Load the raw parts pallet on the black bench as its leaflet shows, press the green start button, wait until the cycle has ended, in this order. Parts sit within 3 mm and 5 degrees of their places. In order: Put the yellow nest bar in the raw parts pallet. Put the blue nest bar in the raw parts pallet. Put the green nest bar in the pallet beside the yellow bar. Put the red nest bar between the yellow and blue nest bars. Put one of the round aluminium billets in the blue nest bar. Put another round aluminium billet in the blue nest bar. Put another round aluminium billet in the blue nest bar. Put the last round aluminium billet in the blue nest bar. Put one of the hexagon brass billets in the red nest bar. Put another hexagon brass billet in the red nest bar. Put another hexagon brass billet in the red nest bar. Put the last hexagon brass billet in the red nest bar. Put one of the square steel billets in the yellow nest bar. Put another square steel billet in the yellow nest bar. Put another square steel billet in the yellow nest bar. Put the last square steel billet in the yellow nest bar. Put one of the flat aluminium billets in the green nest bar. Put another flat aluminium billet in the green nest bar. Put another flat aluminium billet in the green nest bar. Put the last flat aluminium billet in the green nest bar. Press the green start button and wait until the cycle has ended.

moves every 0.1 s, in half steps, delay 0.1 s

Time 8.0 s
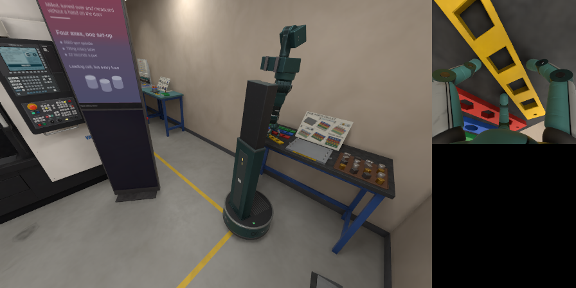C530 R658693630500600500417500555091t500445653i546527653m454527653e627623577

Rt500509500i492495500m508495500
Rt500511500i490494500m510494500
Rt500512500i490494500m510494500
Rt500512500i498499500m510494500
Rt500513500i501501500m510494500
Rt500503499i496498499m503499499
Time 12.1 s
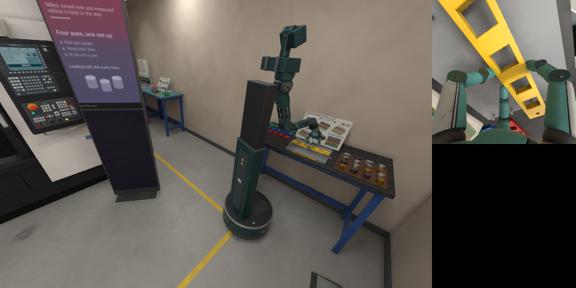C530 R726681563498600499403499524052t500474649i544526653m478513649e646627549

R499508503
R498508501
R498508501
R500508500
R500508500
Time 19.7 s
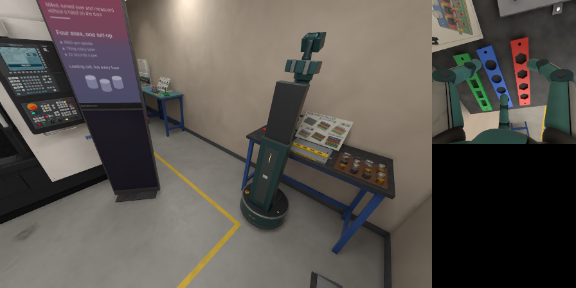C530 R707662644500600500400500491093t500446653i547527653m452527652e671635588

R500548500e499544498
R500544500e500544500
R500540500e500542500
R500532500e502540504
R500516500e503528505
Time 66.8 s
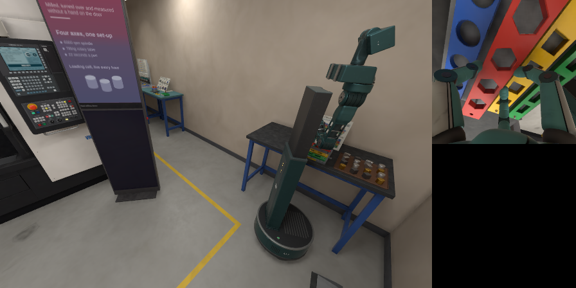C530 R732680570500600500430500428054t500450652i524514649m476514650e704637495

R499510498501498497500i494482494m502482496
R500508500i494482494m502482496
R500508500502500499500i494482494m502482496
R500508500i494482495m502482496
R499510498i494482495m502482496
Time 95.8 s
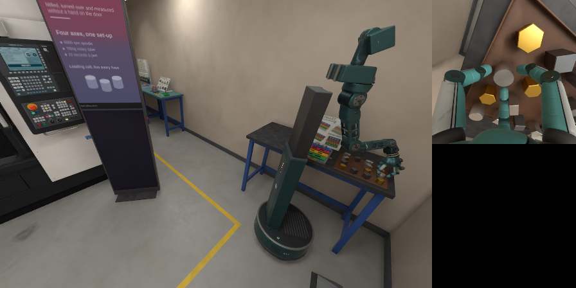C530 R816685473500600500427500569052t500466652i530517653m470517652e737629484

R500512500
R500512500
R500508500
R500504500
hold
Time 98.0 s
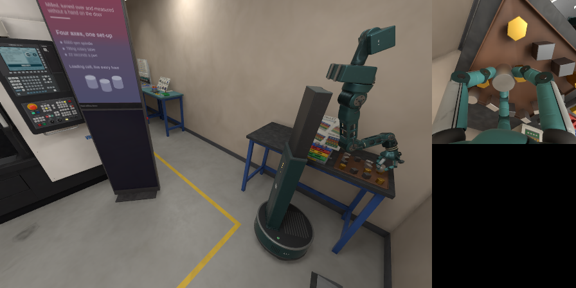C530 R811673480501600500422501563034t500474651i521512652m478513652e734631485

R431478584501474502500
R430490587501472502500
R430494587501472502500
R432496588501472502500
R433496590501472502500
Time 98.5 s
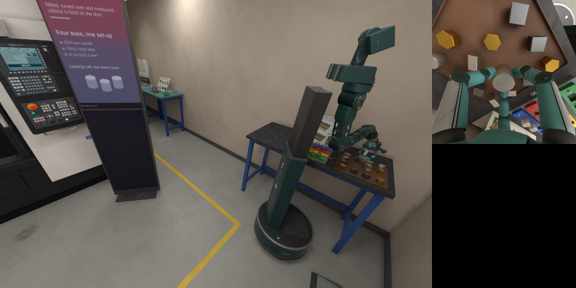C530 R793668502500600499409500542034t500474651i521512652m478513651e720635489

R434496591501472502500
R438496594501472502500
R438498594501472502500
R440496595503472501500
R442496594503472501500
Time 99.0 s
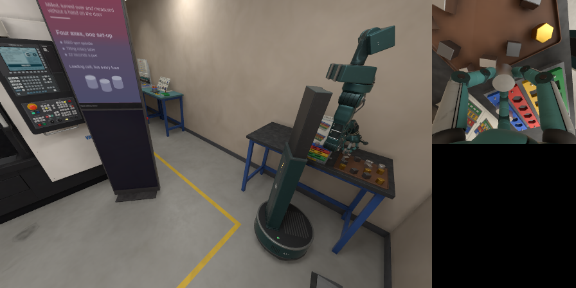C530 R774667529500600499401500515034t500474651i521512652m478513651e711636492

R443496596501474502500m517489491
R444496598501474502500
R445496599503472501500
R448496600503472501500m517489491
R448494600500472500500m517489491
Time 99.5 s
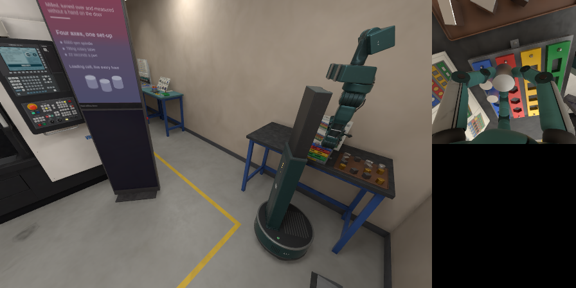C530 R761667552500600500400500493034t500474651i521512652m478513652e711635499

R450494601500472500500m517489491
R452496600501472502500m517489491
R454502599503472501500m517488491
R454510599503472501500m517488491
R459522588503476501500m517488491
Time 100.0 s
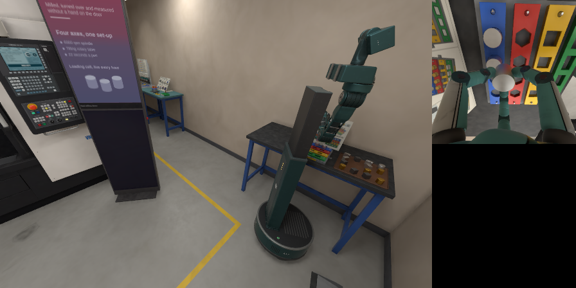C530 R748667579500600499405500468034t500474651i521512652m478513652e711631513

R470536569503482501500m517488491
R481546543501488502500i483489490m517488491
R492544520i483489490m517488491
R498532505i483489490m517488491
R502512499502500499500i483489491m517488491
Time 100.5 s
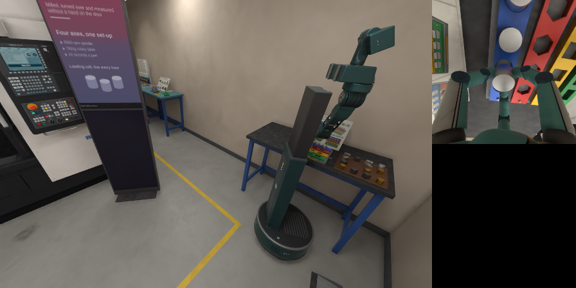C530 R742677592499600499410499456034t500474651i521512652m478513652e710628522

Ri483489491m517488491
Ri483489491m517488491
Ri483489491m517488491
R499502498i483489491m517488491
R499506498501500497500i483489491m517488491
R499510498i483489491m517488491
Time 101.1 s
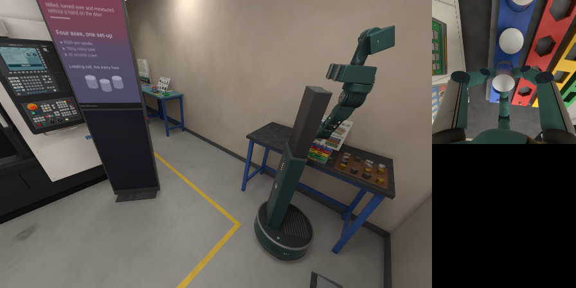C530 R743677592499600500410499456034t500474651i521512652m478513652e710628521

R499510498501500497500i483489491m517488491
R497510499i483489491m516488491
R497512499i483489491m516488491
R500512500i483489491m516488491
R502510499i483489491m516488491
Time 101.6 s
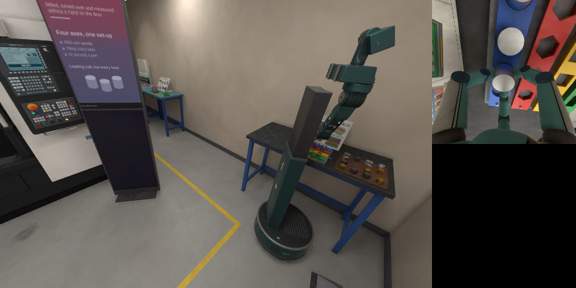C530 R742681592501600500410501456034t500474651i521512652m478513651e710629520

R502510499i484489491m516487491
R499510498i484489491m516487491
R500510500i484489491m516487491
R500508500i484489491m516487491
Ri484489491m516487491
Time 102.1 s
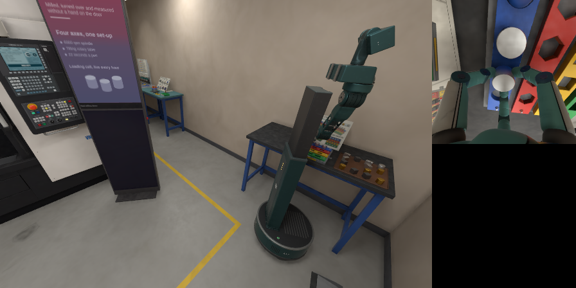C530 R742684592501600500410501456034t500474651i521512652m478513651e710629520

Ri483488491m516487491
Ri484488491m516487491
Ri484488491m516487491
Rt500507497i491494496m508493496
Rt500500501i499500500m501500500
Rt500499500i501500500m499500500
Rt500499500i501501500m499501500
Rt500498499i502501500m499501500
Rt500498500i502501500m498501500
Rt500494500i506503500m495503500
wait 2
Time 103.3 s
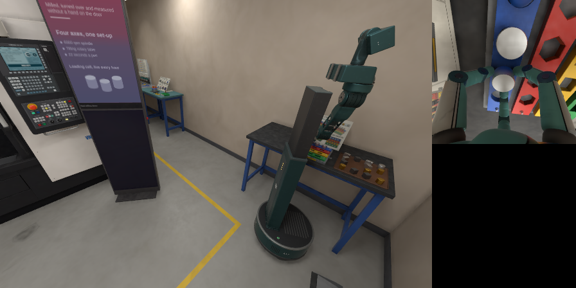C530 R742684592501600500410501456042t500470652i525514652m474515652e710629520

Rt500499501
R500498500
Ri501501501
R500482500
R500456500
R506446495t500499500
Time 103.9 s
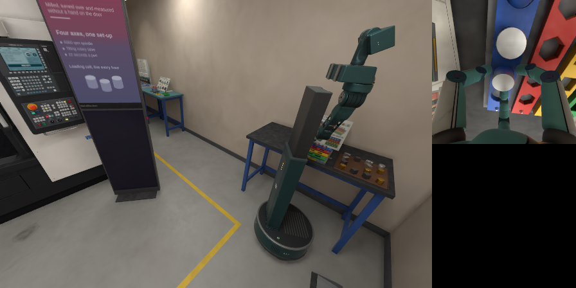C530 R742683592501600500410501456051t500466653i530517653m471517652e710629520

R519456484500504500500m499500501
R537474466500508500500
R554486452500510500500
R570496438500512500500
R579500431500516500500
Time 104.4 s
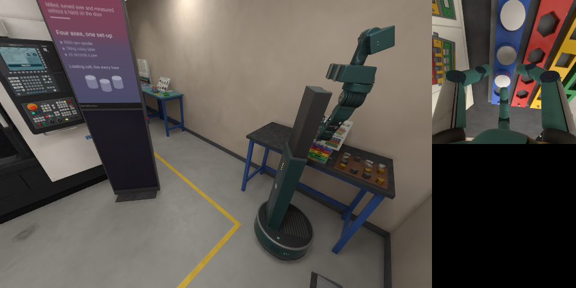C530 R749673585501600501408502461053t500465653i530517653m470517653e712630517

R583504425500516500500
R585504424500516500500
R585504424498516501500
R586502425498516501500
R586504425499516498500
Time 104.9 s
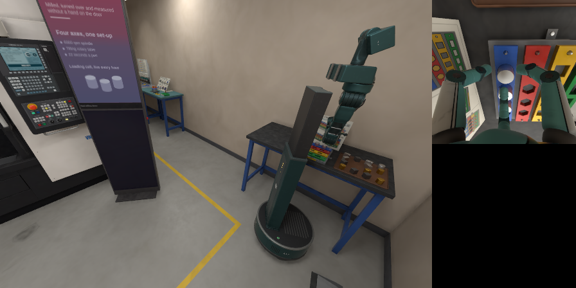C530 R771674566501600501403501474053t500465653i530517653m470517653e717632508

R587506423499518498500
R585504424500518500500
R586502425500516500500
R586504425499516498500
R585504424499516498500
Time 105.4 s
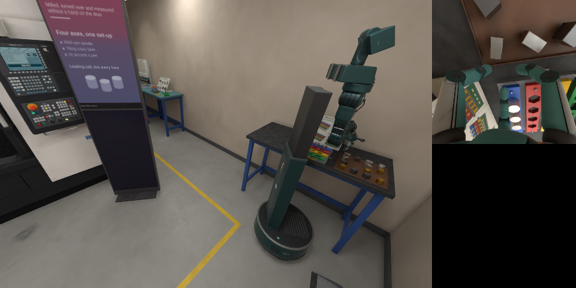C530 R794675546500600501401500489053t500465653i530517653m470517653e726631503

R585504424499516498500
R583504425499516498500
R586502425499518498500
R586502425500518500500
R586504425500516500500
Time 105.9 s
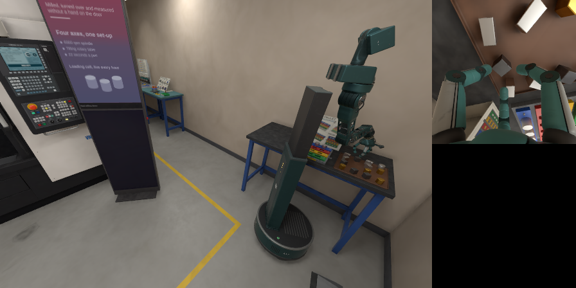C530 R816676525500600500400500505053t500465653i530517653m470517653e738627499

R585504424499516498500
R578504429499516498500
R568504439499514498500
R554506452499510498500
R540508464499508498500
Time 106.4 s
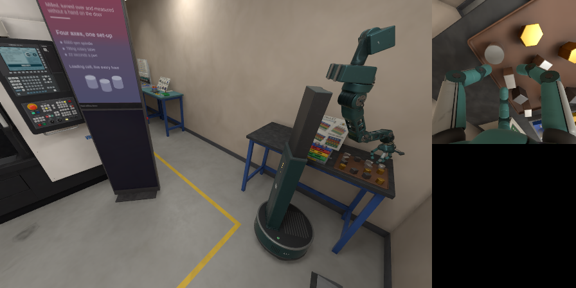C530 R837677506500600500402500519053t500465653i530517653m470517653e756616495

R525506478
hold
R502500499
hold
hold
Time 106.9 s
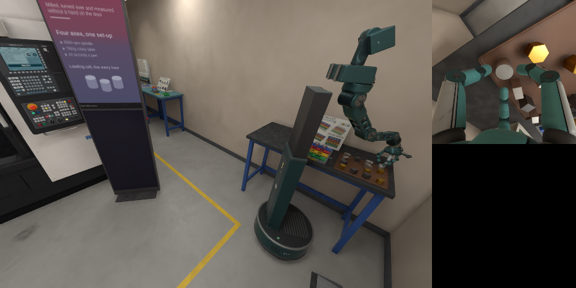C530 R843679501500600500403500522053t500465653i530517653m470517653e761611493

R500502500
R500508500
R500512500
R498512501
R498510501
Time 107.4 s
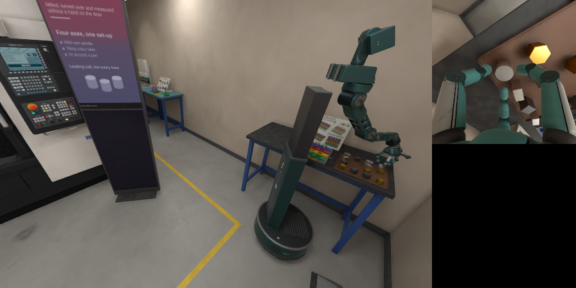C530 R843680501500600500403500522053t500465653i530517653m470517653e762611494

R500512500
R500512500
R500512500
R500512500
R500510500
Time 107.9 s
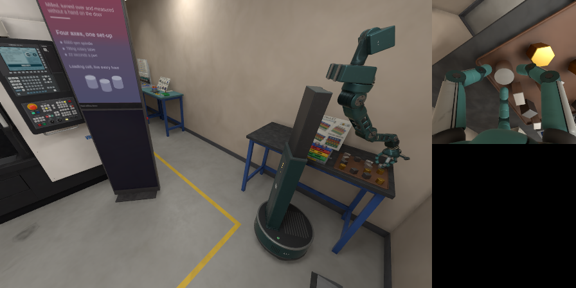C530 R843684501500600500403500522053t500465653i530517653m470517653e762610494

R500510500500502500500
R500512500
R500512500
R500510500
R500508500
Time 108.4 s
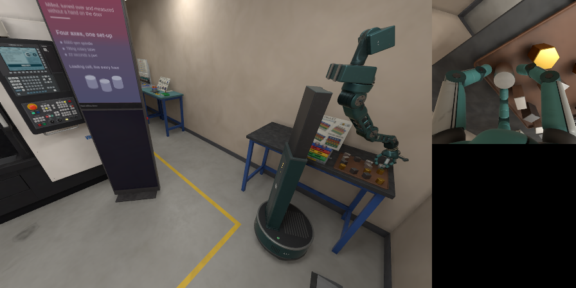C530 R843687501500600500403500523053t500465653i530517653m470517653e764608494

hold
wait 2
Rt500505500i495497500m505497500
Rt500511500i490494500m510494500
Rt500513500i489493500m511494500
Rt500502499i497498499m503498499
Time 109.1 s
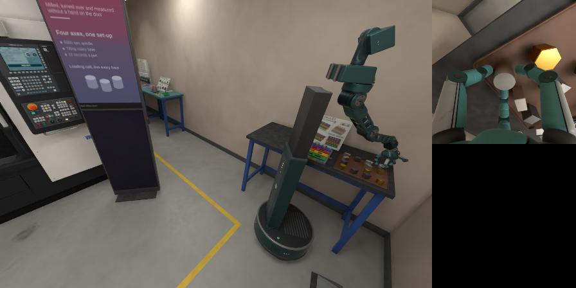C530 R843687501500600500403500523044t500470653i526515653m474515653e764608494

Rt500505497i491495496m508495496
Rt500512494i484491491m516491491
Rt500517493i479488489m521488489
R500498500
R500490500
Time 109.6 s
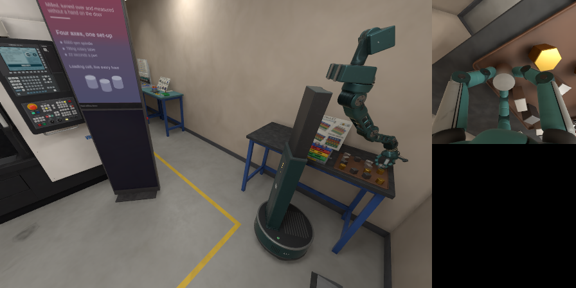C530 R843688501500600500403500523034t500475652i522513652m478513652e764608494

R500472500m519489490
R497450504
R488428511500498500500
R471424523501494502500
R447440547501490502500
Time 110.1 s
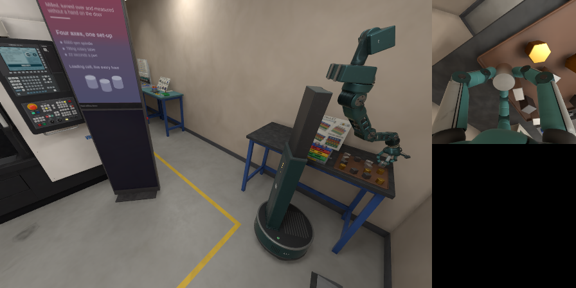C530 R841676503501600500403501522034t500475652i522513652m478513652e758614494

R427464564498488501500
R416482574498486501500
R415492576501484502500
R413496577501484502500
R413498577501486502500
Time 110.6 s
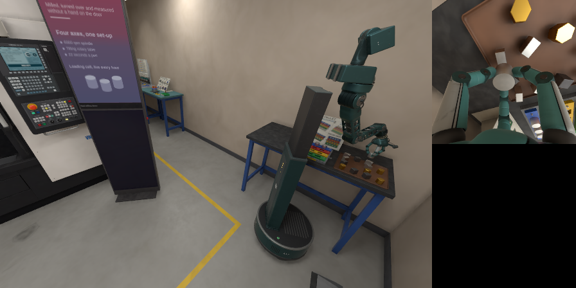C530 R824668518501600500401501512034t500475652i522513652m478513652e745623498

R415498576501486502500
R415496576499484503500
R415496576499484503500
R415496576501486502500
R415496576500486500500
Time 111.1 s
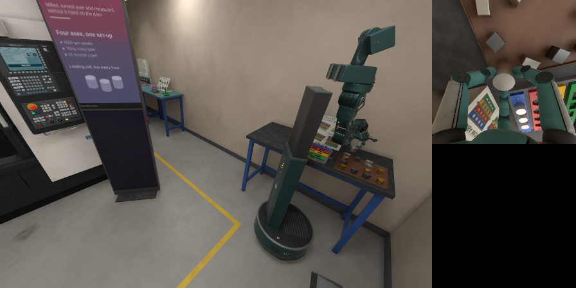C530 R802668538500600500400500498034t500475652i522513652m478513652e731629503

R414496575500486500500
R414496575501484502500
R415496576501484502500
R417494575501486502500
R417496575501486502500
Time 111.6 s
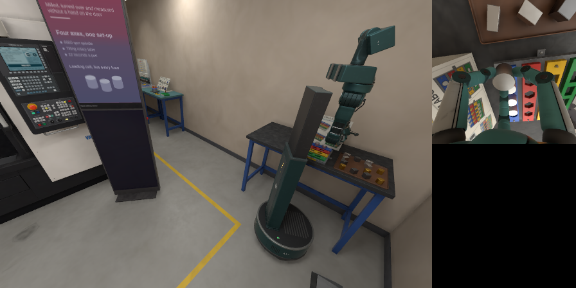C530 R779667559500600500401500484034t500475652i522513652m478513652e722631508

R415496576501486502500
R415496576500484500500
R416494574500484500500
R416494574501486502500
R416494574501486502500
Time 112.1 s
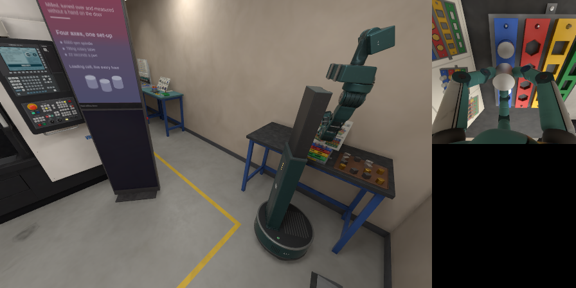C530 R757666579501600500404500471034t500475652i522513652m478513652e715629517

R415498576501484502500
R416504574501484502500
R424514567502488499500
R444536548502492499500i481488490m519488490
R464550531501494502500i481488490m519488490
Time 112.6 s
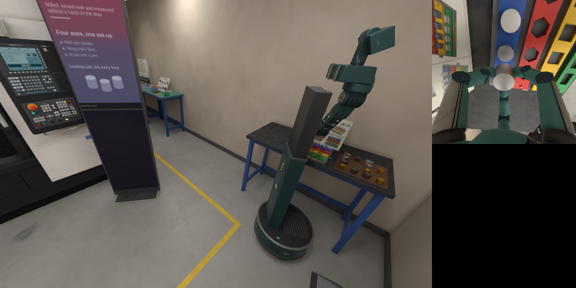C530 R735667599500600500409500459034t500475652i522513652m478513652e708624528

R484548513501496502500i481488490m519488490
R496534504i481488490m518488490
Ri481488490m518488490
Ri481488490m518488490
Ri481488490m518488490
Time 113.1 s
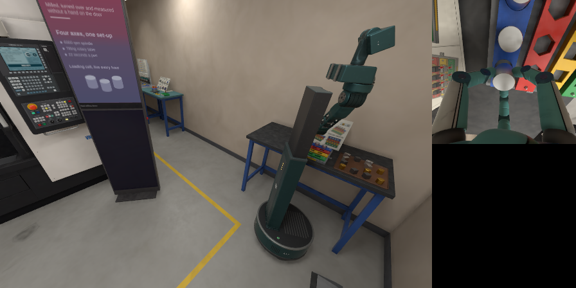C530 R730677603500600500410500456034t500475652i522513652m478513652e706623530

R499500498i481488490m518488490
Ri481488490m518488490
Ri481488490m518488490
R502502499i481488490m518488490
R502506499501500497500i481488490m518488490
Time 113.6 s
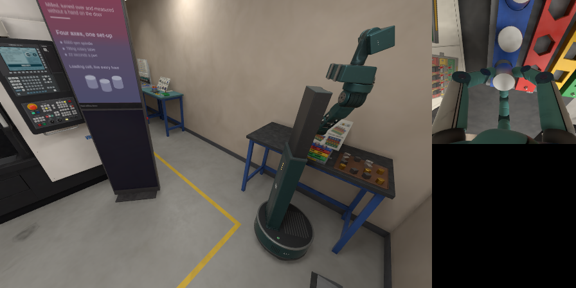C530 R730677603500600500410500456034t500475652i522513652m478513652e706623530

R502510499500500496500i481488490m518488490
R500512500i481488490m518487490
R501510502i481488490m518487490
R500510500i481488490m518487490
R502510499i481488490m518487490
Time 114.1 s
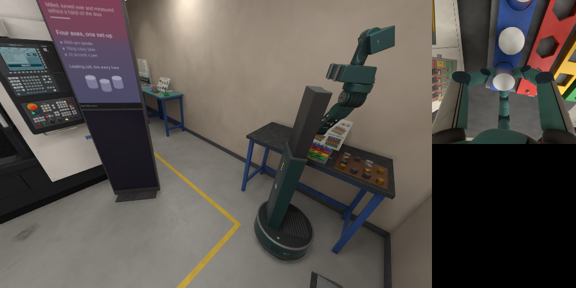C530 R731680603502600500410502456034t500475652i522513652m478513652e706624530

R502510499i481488490m518487490
R500510500i481488490m518487490
R499510498i482488490m518487490
R499512498i482488490m518487491
R500508500i482488490m518487491
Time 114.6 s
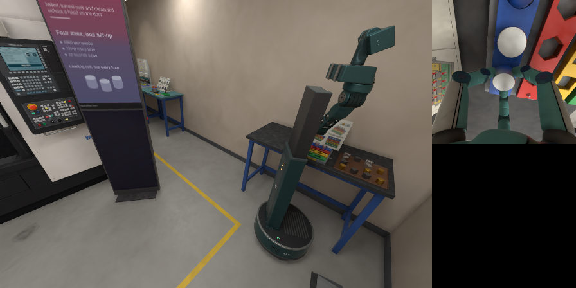C530 R731683603502600500410502456034t500475652i522513652m478513652e706624529

Ri482488490m518487490
Ri482487490m518487490
Ri482487490m518487490
Rt500514494i483489492m516488492
Rt500507498i492495497m507495497
Rt500499500i500500501m500500501
R500500500i501500500m499500500
Rt500498500i501501500m499501500
Rt500498499i502501499m498501499
Rt500496499i503502499m497502499
Rt500497500
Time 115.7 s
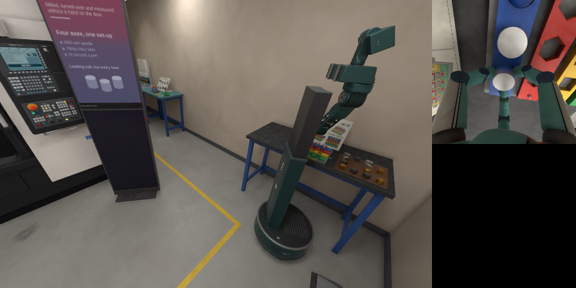C530 R731684603502600500410502456039t500472652i524514652m476514652e706624530

Ri503502500
Rt500499501m498501501
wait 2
R500498500t500499500
R500478500
R500452500
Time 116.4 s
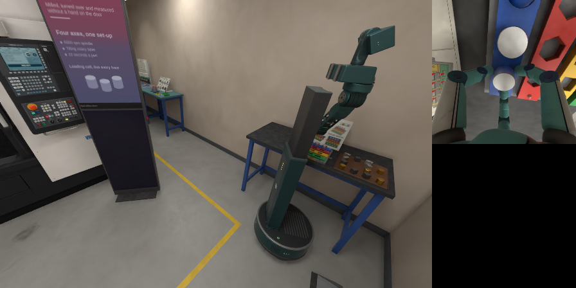C530 R731683603502600500410502456047t500468652i527516652m472516652e706624530

R504448489500504500500
R508464471500508500500
R514480448500516500500
R522490428500522500500
R529496411500526500500
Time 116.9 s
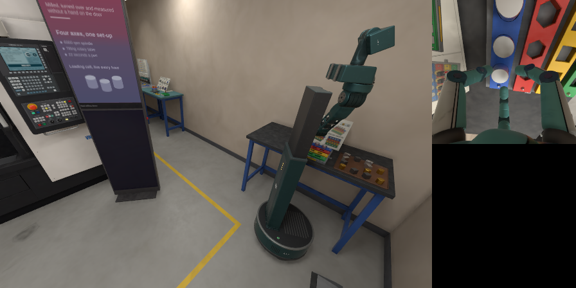C530 R732674597502600501408502461047t500468652i527516652m472516652e706626525

R532500399498530501500
R532504394498534501500
R532506394500534500500
R532506394500532500500
R532506394498532501500
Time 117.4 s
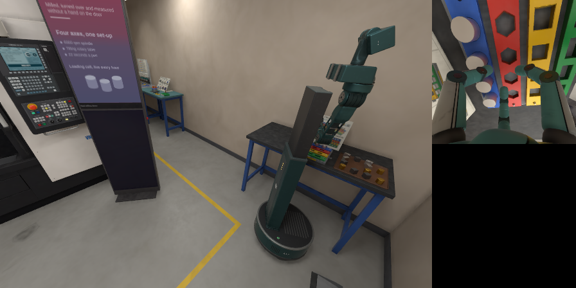C530 R740674571502600501401502488047t500468652i527516652m472516652e706634507

R534506393498534501500
R534506393498534501500
R532506394498532501500
R532504394499532498500
R532504394499532498500
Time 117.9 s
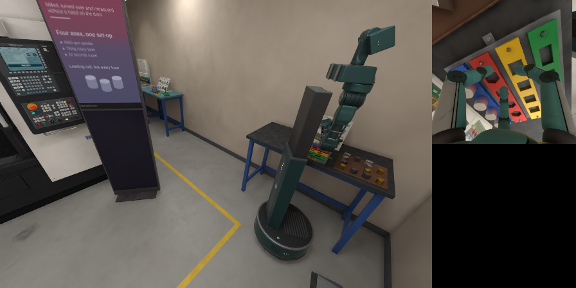C530 R749675543501600501402500519047t500468652i527516652m472516652e703637489

R534506393498534501500
R534506393498534501500
R533506396497532499500
R528508405497528499500
R526510418497526499500
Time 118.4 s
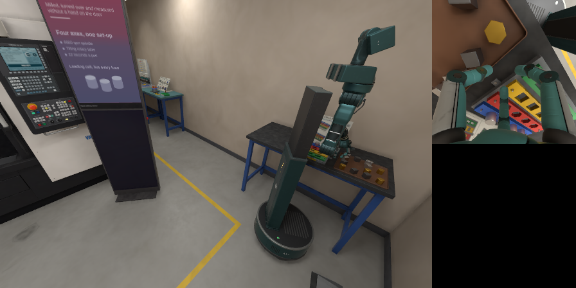C530 R757676515500600501412500547047t500468652i527516652m472516652e696637479

R520512438499520498500
R516514456499514498500
R508512476
hold
hold
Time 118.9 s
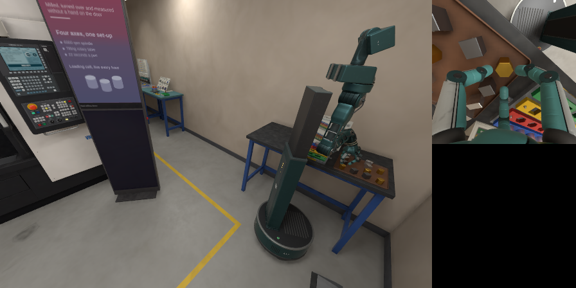C530 R762679500501600501421500561047t500468652i527516652m472516652e692637478

hold
R502500499
R502502499
R500508500
R500512500
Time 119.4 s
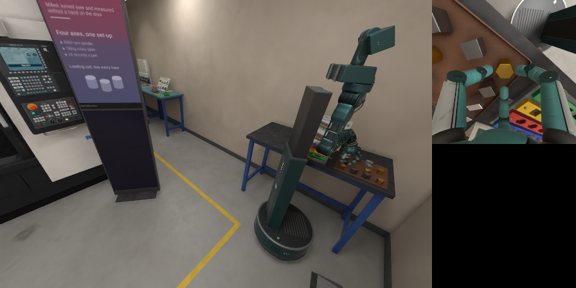C530 R762680499501600500420501561047t500468652i527516652m472516652e692637478

R500512500
R500512500501502502500
R500512500
R500510500
R500510500
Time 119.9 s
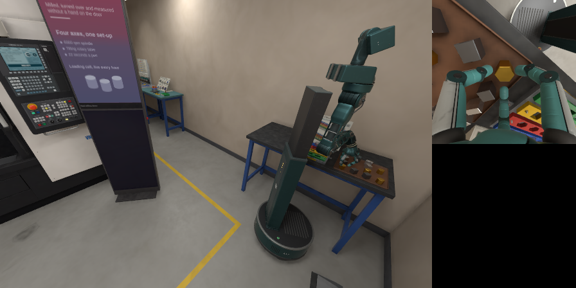C530 R762683499500600500421500561047t500468652i527516652m472516652e691637478

R498512501
R498512501498500501500
R500512500
R502512499
R499512498
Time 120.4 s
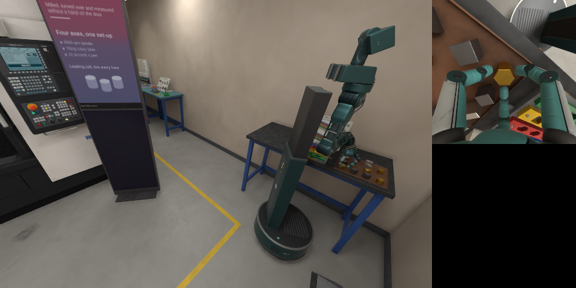C530 R761686500500600500421500561047t500468652i527516652m472516652e691637477

R499510498
hold
hold
Rt500501500m501499500
Rt500506500i495497500m506497500
Rt500512500i491495500m510494500
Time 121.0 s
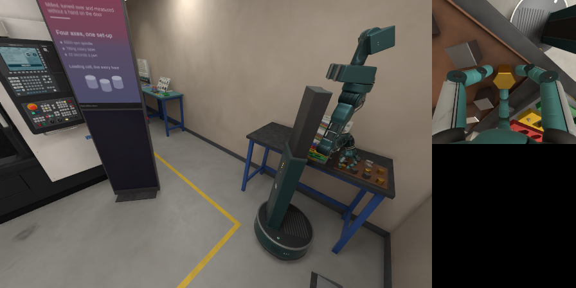C530 R761688499500600500421500561047t500468652i527516652m473516652e691637477

Rt500512500i491495500m510494500
Ri493496500m504498500
Rt500504497i493496496m508495495
Rt500511493i484491491m517490490
Rm518490490
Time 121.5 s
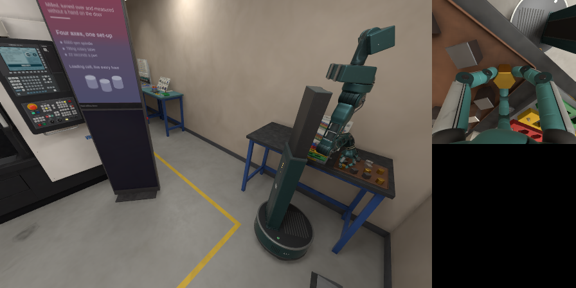C530 R761688499500600500421500561032t500477653i522512653m478513653e691637477

Rm516491492
R499486503
R499468507500498500500
R498456523500494500500
R494452546500490500500t500512495i484491492m518490491
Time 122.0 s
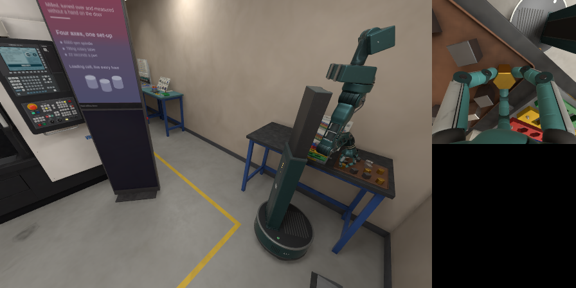C530 R761685500500600500421500561031t500477651i521512652m479512652e691637477

R489460568500486500500t500514494i481489490m520488489
R487474585500484500500t500516493i479488488m522487487
R485484595501482502500m523487487
R484488598501480502500
R484490598503480501500i479488488
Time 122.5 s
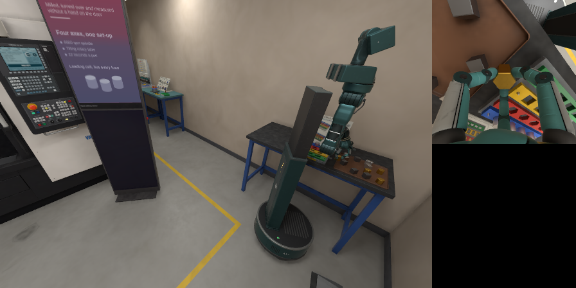C530 R759677518500600499413500550030t500477651i521512652m480512652e699638482

R484490598503480501500
R485490595501480502500
R485490595500480500500
R486494588500482500500
R487498576503484501500
